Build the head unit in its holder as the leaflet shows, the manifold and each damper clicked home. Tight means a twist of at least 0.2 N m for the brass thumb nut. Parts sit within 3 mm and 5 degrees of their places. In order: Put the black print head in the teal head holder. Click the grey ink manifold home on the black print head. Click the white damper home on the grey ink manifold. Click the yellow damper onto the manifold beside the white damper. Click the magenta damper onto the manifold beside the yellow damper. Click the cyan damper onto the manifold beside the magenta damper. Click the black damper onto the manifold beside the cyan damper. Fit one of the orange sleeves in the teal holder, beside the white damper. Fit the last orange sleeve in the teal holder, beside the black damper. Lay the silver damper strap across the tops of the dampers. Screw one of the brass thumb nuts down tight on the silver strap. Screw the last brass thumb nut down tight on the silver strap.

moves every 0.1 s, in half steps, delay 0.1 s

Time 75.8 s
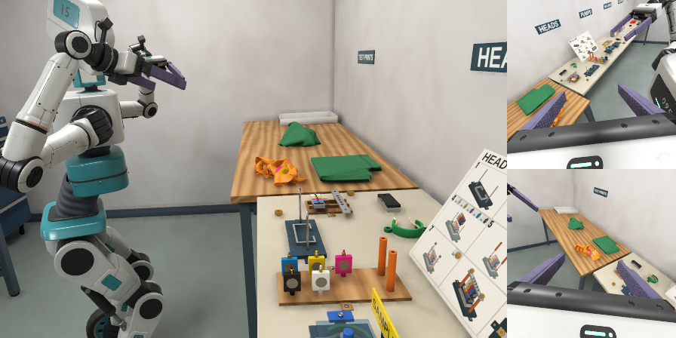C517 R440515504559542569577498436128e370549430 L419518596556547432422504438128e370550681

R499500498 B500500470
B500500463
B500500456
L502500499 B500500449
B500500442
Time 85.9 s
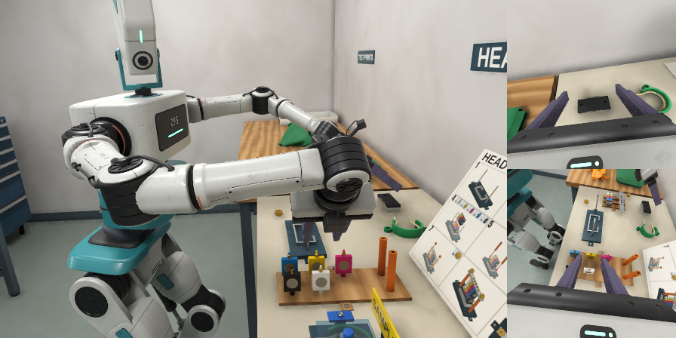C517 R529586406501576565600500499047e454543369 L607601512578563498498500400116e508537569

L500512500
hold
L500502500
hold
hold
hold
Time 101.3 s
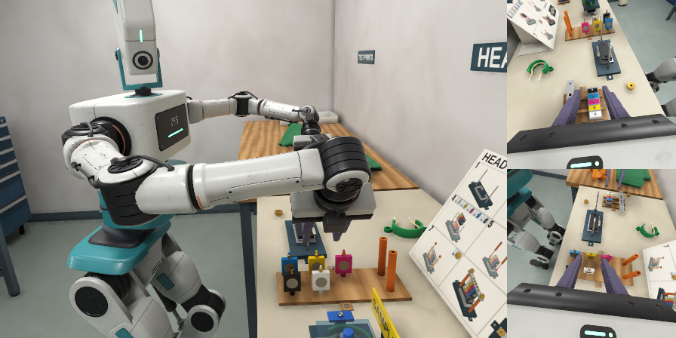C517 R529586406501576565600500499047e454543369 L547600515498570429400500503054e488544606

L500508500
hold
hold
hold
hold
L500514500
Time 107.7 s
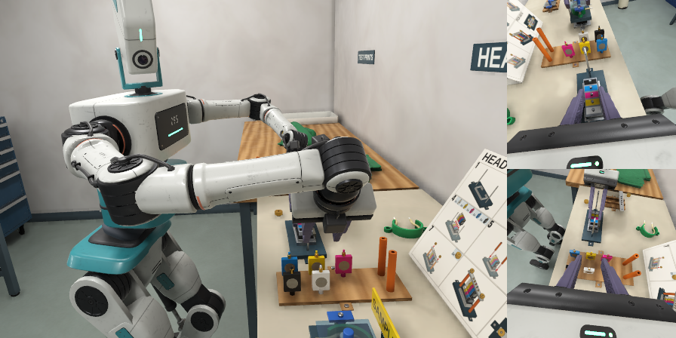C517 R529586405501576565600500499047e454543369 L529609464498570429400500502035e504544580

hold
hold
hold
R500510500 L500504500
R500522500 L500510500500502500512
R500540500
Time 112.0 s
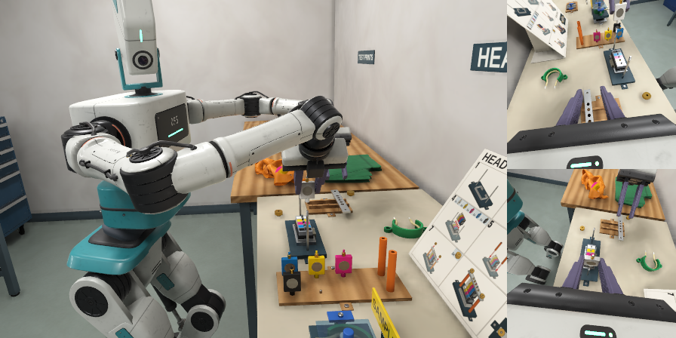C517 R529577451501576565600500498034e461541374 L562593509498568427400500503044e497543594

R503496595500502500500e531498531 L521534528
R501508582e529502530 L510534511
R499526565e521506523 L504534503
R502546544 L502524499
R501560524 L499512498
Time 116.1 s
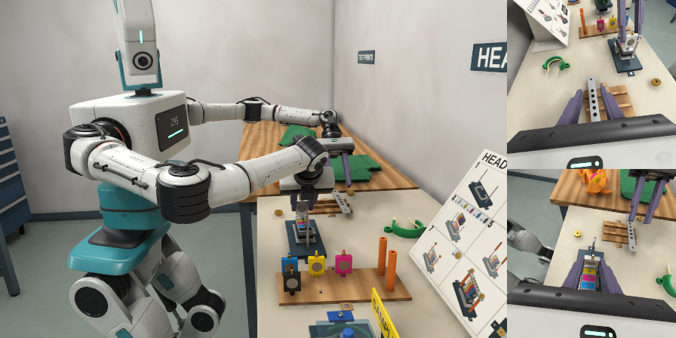C517 R529601475501575566600500498045e469551384 L566602514499568427400500502044e498548592

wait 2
R500498500
R500492500
R499484498
R498480496
R499480485
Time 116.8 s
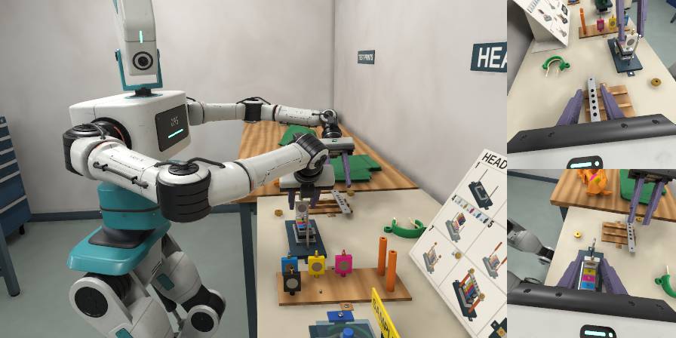C517 R529599475501576565600500498046e469550384 L566603514499568427400500502044e498548592

R500486469
R500494446497500499500
R500500424496500500500
R499506409496500500500
R500510402496500500500e466494468
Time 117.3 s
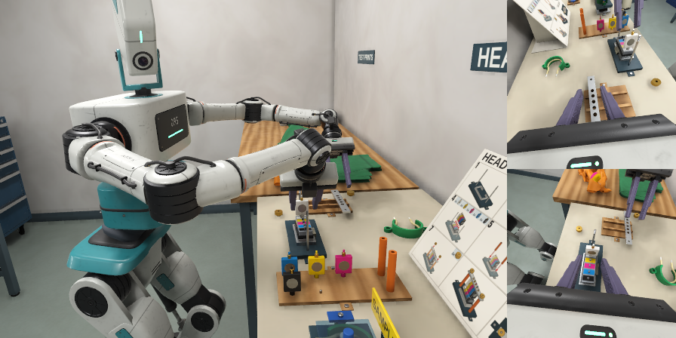C517 R529596463502577564600500497046e465548379 L566603514499568427400500502044e498549592

R500512397496500502500
R498510398496500500500
R497510401494500501500
R500510406494500501500
R501510421
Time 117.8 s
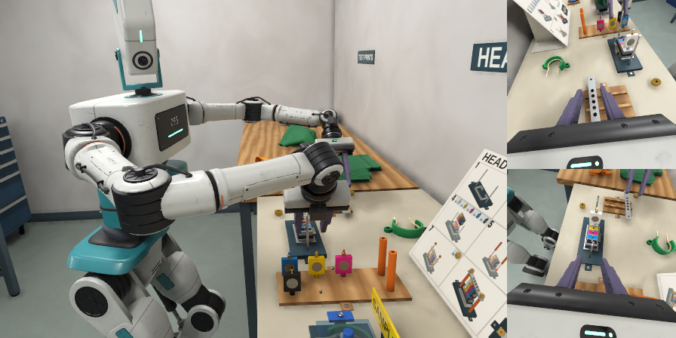C517 R529599435502579561600500497046e456548371 L566603514499568427400500502044e498548592

R500508437496500500500
R499504458
R500500478
R502500490
R502500495
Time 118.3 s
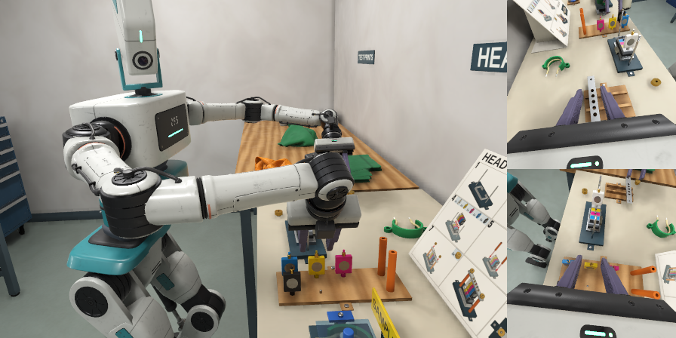C517 R529600420502581559600500498046e454548369 L566603514499568427400500502044e498548592

hold
hold
hold
R500516500
R500530500
R500540500
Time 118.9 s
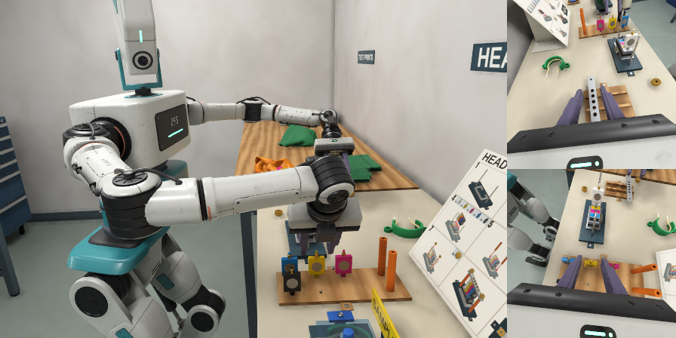C517 R529603419502581559600500497046e454548369 L566603514499568427400500502044e498548592

R500544500
R499534498
R501522497500500500460
R502512499500500500460
R501506502500500500460
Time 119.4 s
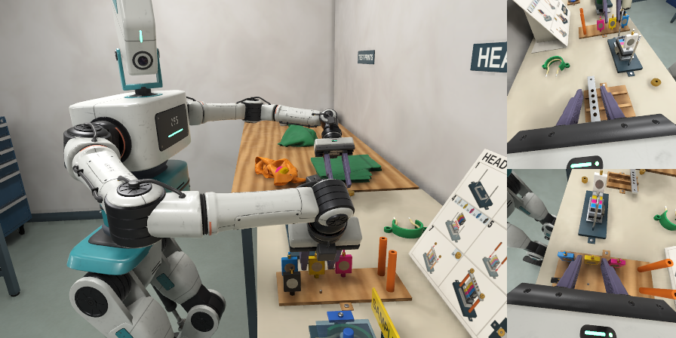C517 R529611419502581559600500497046e454552370 L566603514499568427400500502044e498548592

R498502501500500500464
hold
hold
R500502500
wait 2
R500488500
R500468500
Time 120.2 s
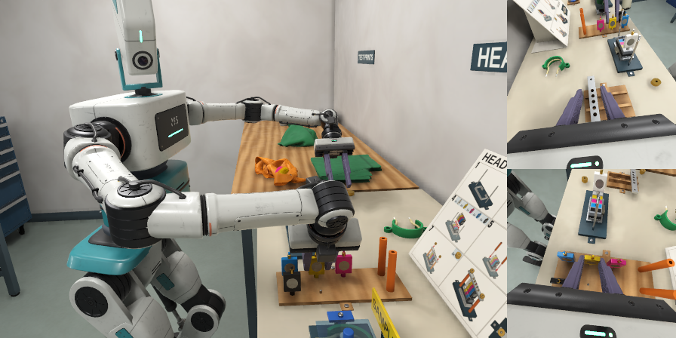C517 R529611419502581559600500497035e454553370 L566603514499568427400500502044e498548592

R500438500e500470496
R501414502e503460496
R501406506e504462500
R500410513e508464503
R500424531e512470505
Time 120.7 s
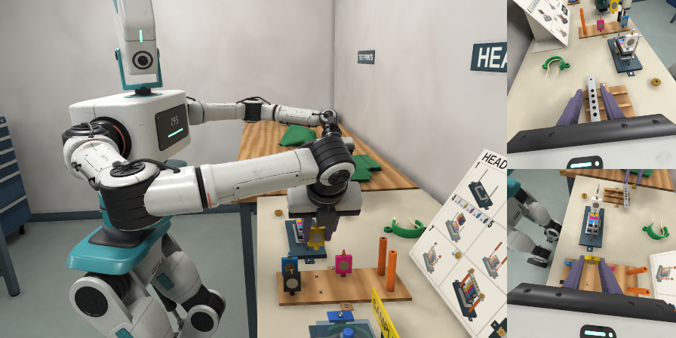C517 R529591420502581559600500497035e454545369 L566602514499568427400500502044e498548592

R500440549e516478510
R500460572e518484513
R501476587e519486515
R499484597
R499486601
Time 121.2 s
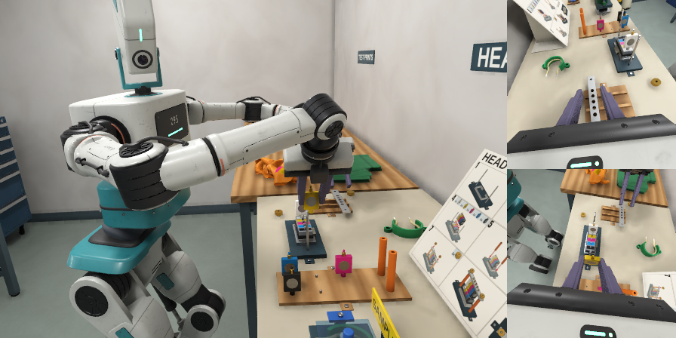C517 R529579438502581559600500497035e458539372 L566602514499568427400500502044e498548592

R500490603
R501492600
R500504589
R501518573
R500542549
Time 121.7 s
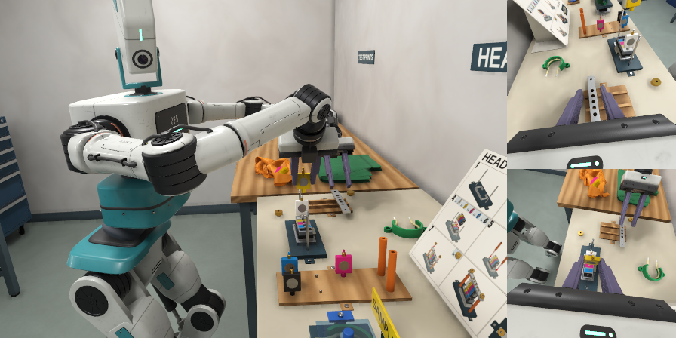C517 R529578465501581559600500498035e467537381 L566603514499568427400500502044e498548592

R501562529
R501568511
R499564503e499520498
R499546498e499512498
R501524497
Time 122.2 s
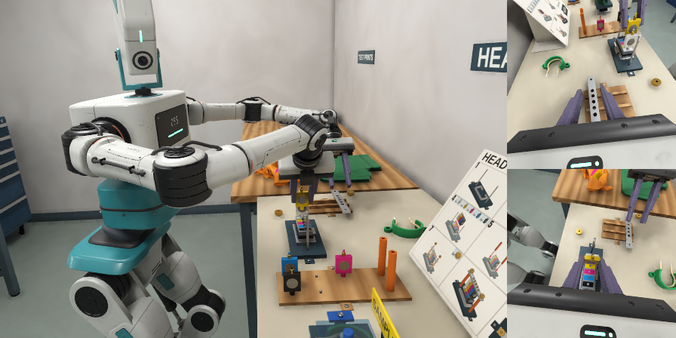C517 R529594470501581559600500498035e469544384 L566603514499568427400500502044e498548592

R502510499
R500506500
hold
hold
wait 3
R500504500
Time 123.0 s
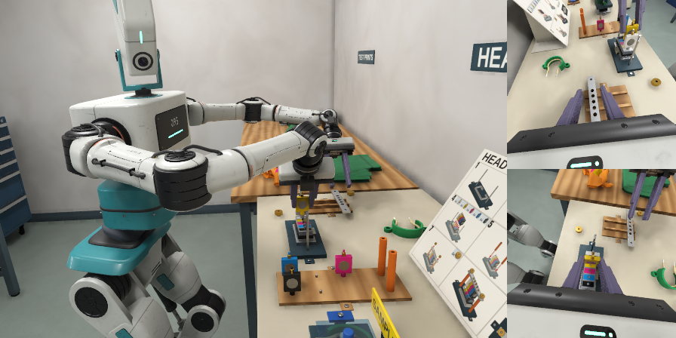C517 R529596470502581559600500497035e469545383 L566603514499568427400500502044e498549592

R502506499
R501510497
R499512498
R500516500
R500518500
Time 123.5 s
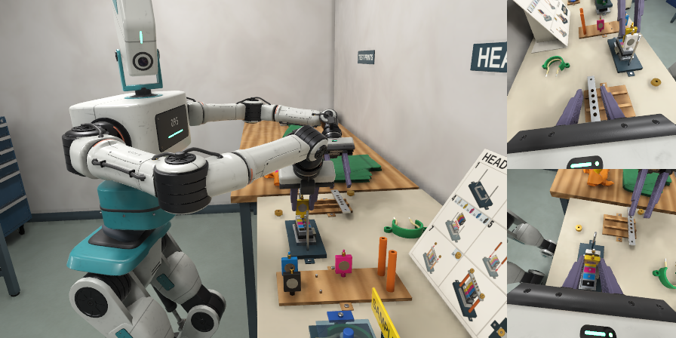C517 R529599470502581559600500497035e469546383 L566603514499568427400500502044e498549592

R500522500
R500522500
R500524500
R500528500
hold
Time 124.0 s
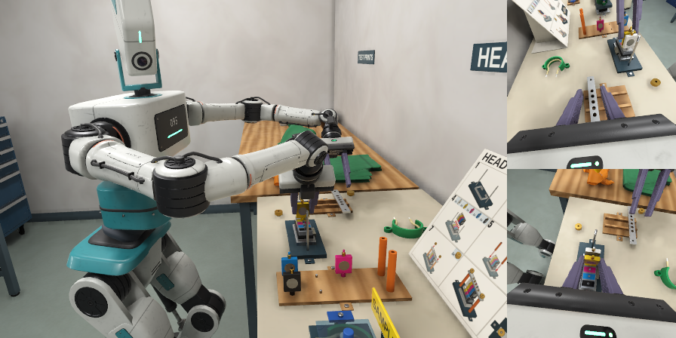C517 R529601470502580560600499498035e469548383 L566602514499568427400500502044e498549592

hold
R500508500
R500492500
R500490500
R499492503500500500500
hold
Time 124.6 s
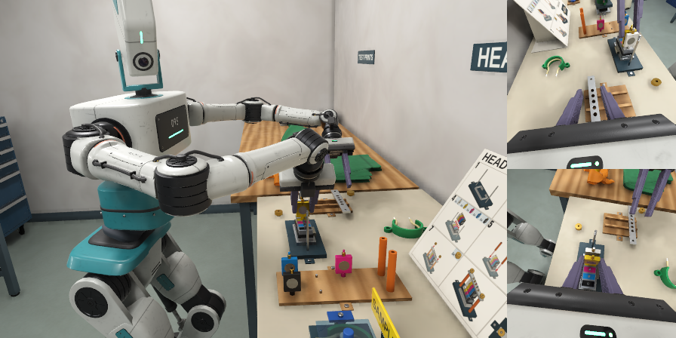C517 R529600470502581559600500498035e469547384 L566602514499568427400500502044e498549592

R500498500
hold
hold
R500504500
R500508500500500500512
R500506500
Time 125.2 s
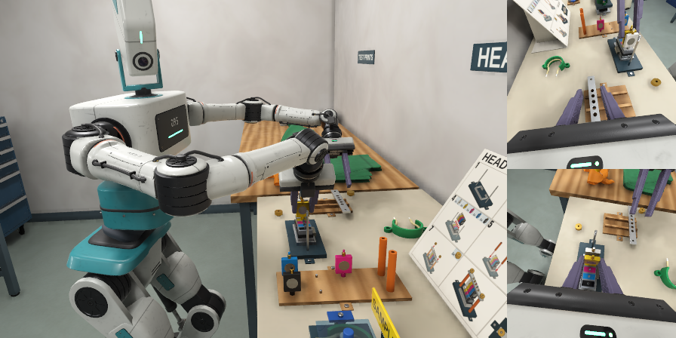C517 R529601470501581559600500498035e469547383 L566602514499568427400500502044e498549592

hold
hold
R499500498
R500488500
R500472500
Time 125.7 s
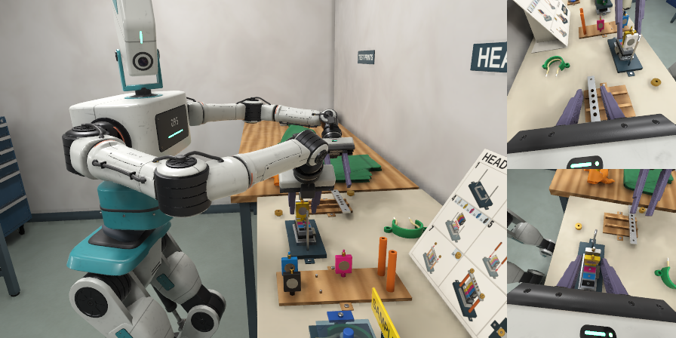C517 R529601470501581559600500498047e469548383 L566603514499568427400500502044e498549592

R500446500
R501426497
R503428487
R507444474
R514470453
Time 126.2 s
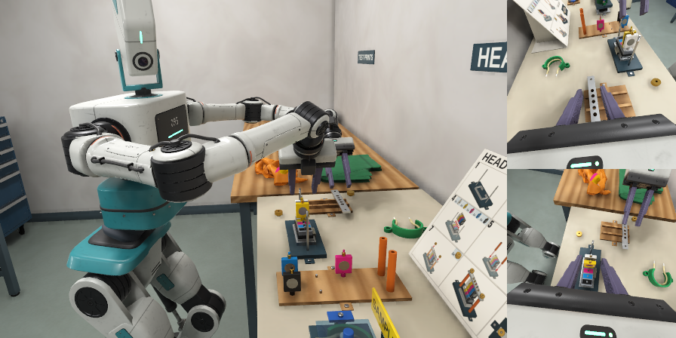C517 R530584468502581559600500497047e469541383 L566603514499568427400500502044e498549592

R519494435
R524516419
R526528409
R525532407503500501500
R528530408e492506493
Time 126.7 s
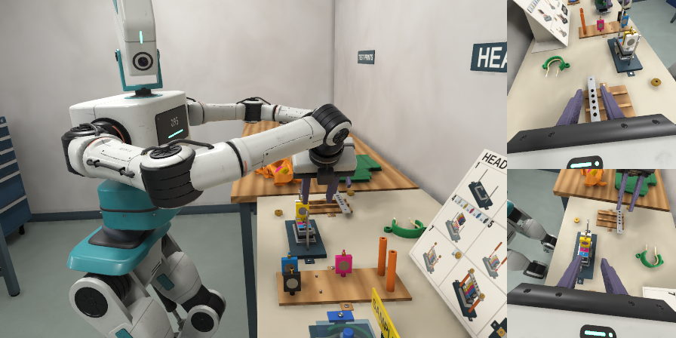C517 R536586447501580559600500498047e466542380 L566603514499568427400500502044e498549592

R528532408e500502500
R527530411e506510508
R522530422e510510511
R518528437
R513526458
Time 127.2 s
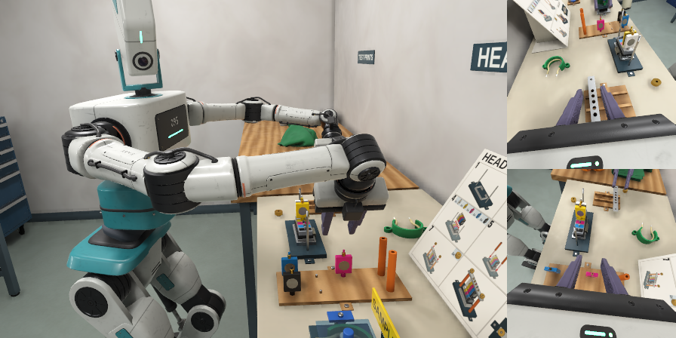C517 R543595423501580561600501498047e467544380 L566603514499568427400500502044e498549592

R509522478
R504520489
R501518497
R500512500
R500506500
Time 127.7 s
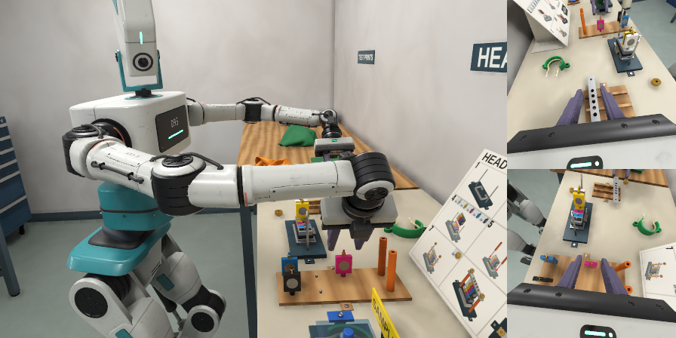C517 R544600419501580560600500498047e469547383 L566602514499568427400500502044e498549592

hold
hold
hold
R501514502
R501528502
R500540500
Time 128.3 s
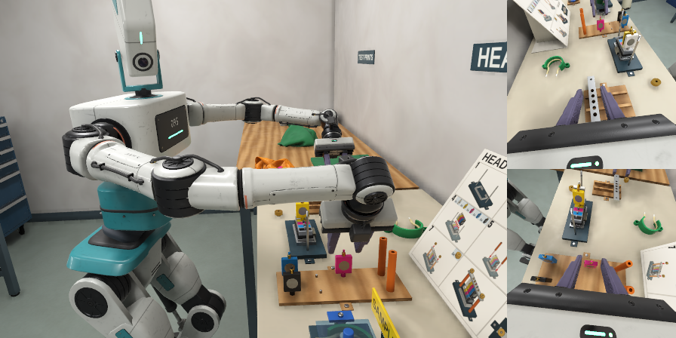C517 R544603419501580560600500498047e468547383 L566603514499568427400500502044e498549592

R502544499
R500534500
R500522500500500500460
R502510499499500498460
R500506500500500500460
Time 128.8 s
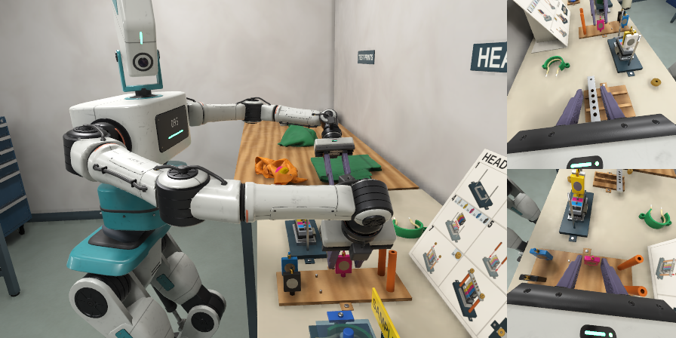C517 R544611419501580560600500498047e469552384 L566603514499568427400500502044e498549592

hold
R499502498500500500490
R500502500500500500490
R500502500500500500490
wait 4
R500492500
R500478500
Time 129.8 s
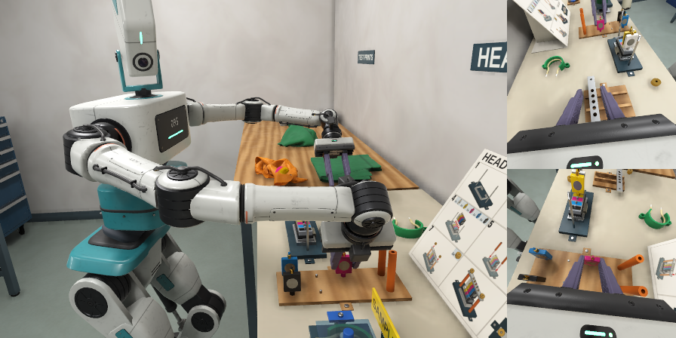C517 R544611419501580560600500498035e469552384 L566603514499568427400500502044e498549592

R500456500
R499438503
R496432511
R494436523
R486444543
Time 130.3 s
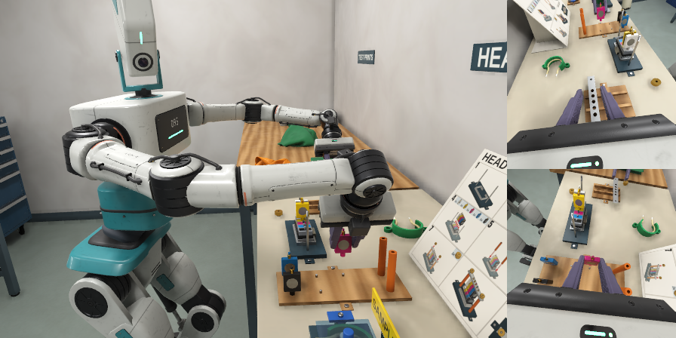C517 R544597420502580560600500497035e468547382 L566603514499568427400500502044e498549592

R480452559
R477458574
R473464585
R471466590
R472466588
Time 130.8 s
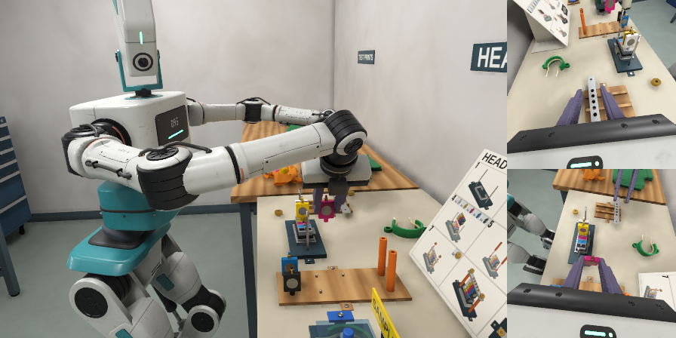C517 R537584442502580560600500497035e465541379 L566603514499568427400500502044e498549592

R471468586e508480507
R473474585
R478490572
R481510556
R489536537
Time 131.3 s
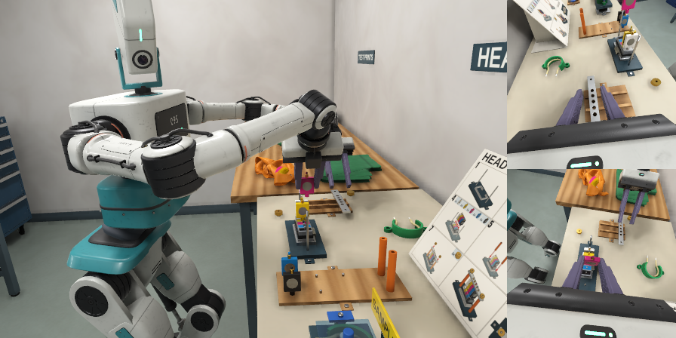C517 R530579462502580560600500498035e467538381 L566603514499568427400500502044e498548592

R495558521
R497564508
R498558501
R499542498
R500524500
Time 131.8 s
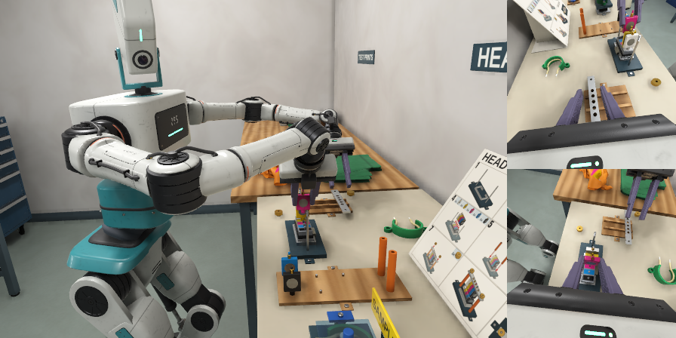C517 R529594466501580560600500498035e467545381 L566603514499568427400500502044e498548592

R502510499
R502504499
R500502500
hold
hold
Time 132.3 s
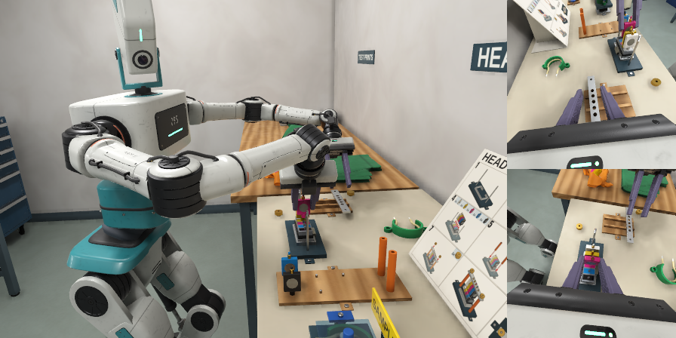C517 R529596466501580560600500498035e467547381 L566603514499568427400500502044e498548592

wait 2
R500502500
R500506500
R500510500
R498512501
R498516501
R500518500
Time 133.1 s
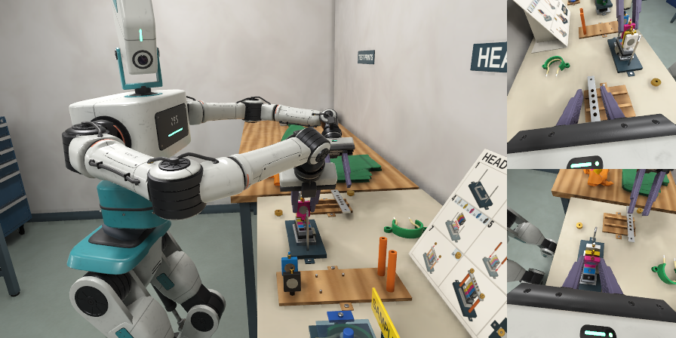C517 R529598466501580560600500498035e467548381 L566603514499568427400500502044e498548592

R500522500
R500522500
R500522500
R500526500
hold
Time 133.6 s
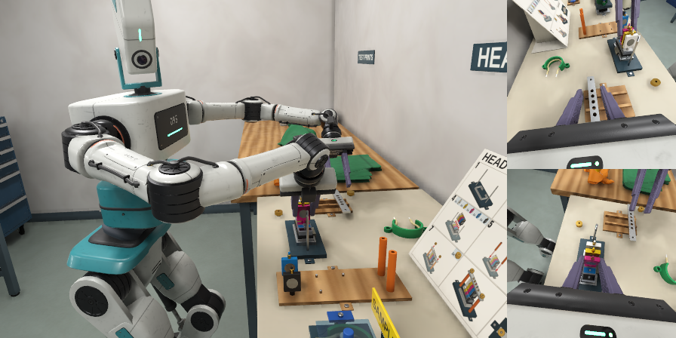C517 R529601466502579561600500498035e467549381 L566602514499568427400500502044e498548592

hold
R499508498
R499492498
R500490500
hold
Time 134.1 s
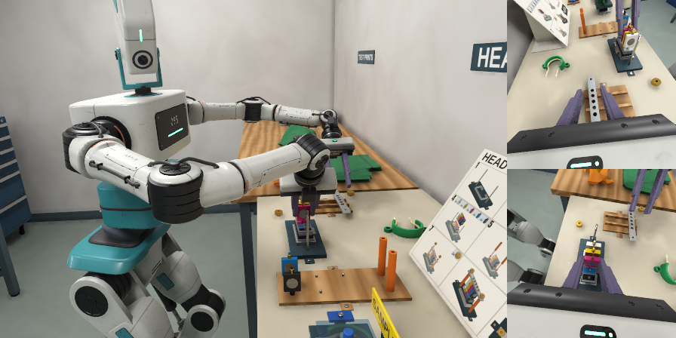C517 R529601466501580561600500498035e467549381 L566603514499568427400500502044e498548592

hold
hold
hold
R500504500
R500508500500500500512
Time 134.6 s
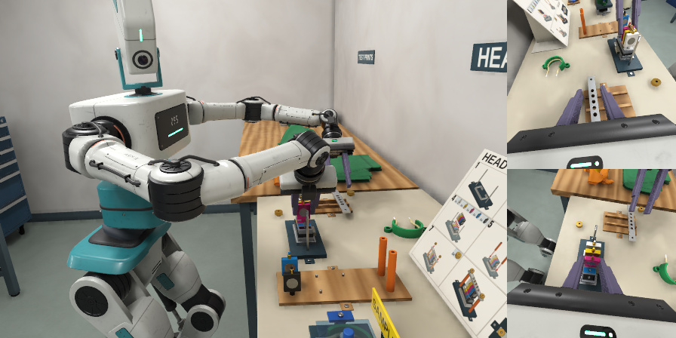C517 R529600466501580560600500498035e467548381 L566602514499568427400500502044e498548592

R499506498
hold
hold
R500500500
R500488500e502486499
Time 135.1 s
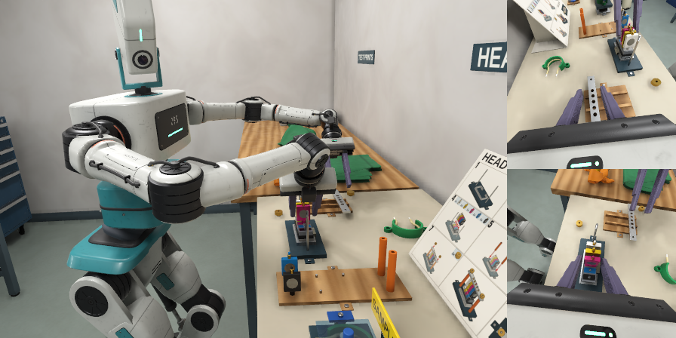C517 R529601466501580560600500498047e467549381 L566603514499568427400500502044e498548592

R500472500
R500450500
R499432498
R496428491
R492440479
